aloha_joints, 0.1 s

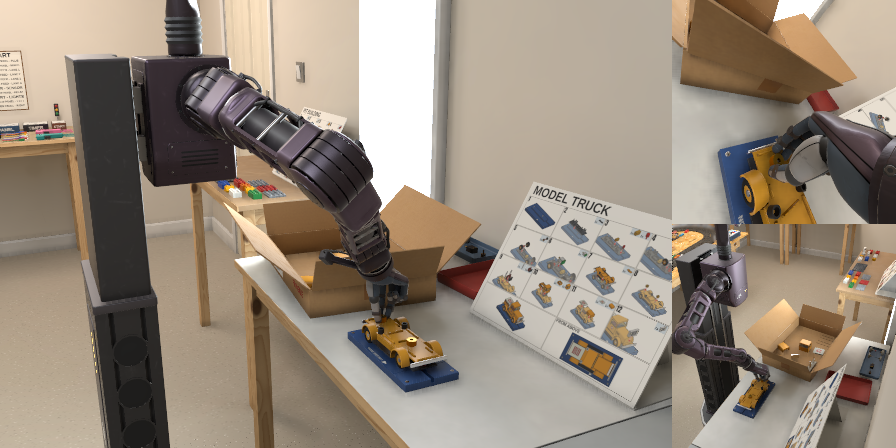R joints 48 78 -98 123 18 -25 48, 335 -226 59, 1 1 -100, 80 59 1, 14, tips 12 24 105, 21 51 107, 5 50 106, -8 34 55, -18 33 50. Torso joints 748. Base. Camera -217 -1262 575, 39 88 -28, 91 -41 -1
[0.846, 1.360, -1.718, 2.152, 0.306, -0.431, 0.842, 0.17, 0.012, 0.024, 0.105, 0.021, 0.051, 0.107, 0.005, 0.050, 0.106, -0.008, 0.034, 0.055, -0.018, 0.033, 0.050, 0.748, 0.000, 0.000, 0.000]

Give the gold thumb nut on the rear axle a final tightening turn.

[0.777, 1.353, -1.665, 2.168, 0.205, -0.501, 0.988, 0.00, 0.013, 0.029, 0.104, 0.020, 0.044, 0.105, 0.005, 0.049, 0.105, -0.008, 0.034, 0.055, -0.018, 0.033, 0.050, 0.748, 0.000, 0.000, 0.000]
